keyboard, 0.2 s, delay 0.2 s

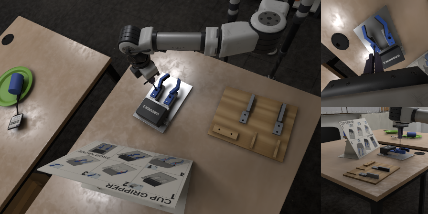R -181 679 404, 1 100 -1, 61 -1 -79, 4. Camera 821, -19 90 38, 98 21 0

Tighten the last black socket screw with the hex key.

> e5 z28
